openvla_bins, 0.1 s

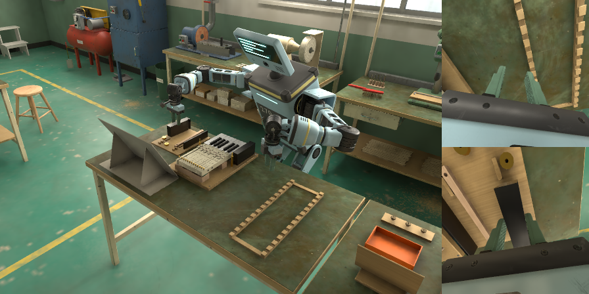R -274 -154 2121, -1 87 50, -73 -35 59, 36. L 221 86 1567, -1 86 50, 35 48 -81, 37. Base. Camera 1032, 1 -86 -50

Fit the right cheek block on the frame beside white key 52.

140 121 113 129 127 128 0 128 128 128 128 128 128 85 128 128 128
